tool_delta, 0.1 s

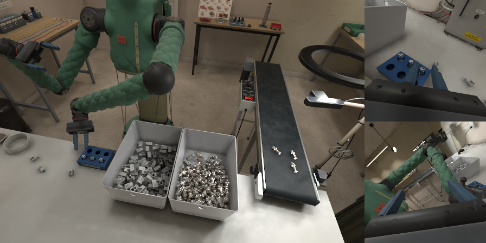R -576 432 819, 97 7 -21, -22 39 -89, 110. L -435 734 557, 20 45 -87, -97 -1 -23, 32. Base. Camera 822, 3 70 71, 100 -5 0

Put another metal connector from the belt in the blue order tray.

R500500500500500500500 L513504461507487489500 B500500500
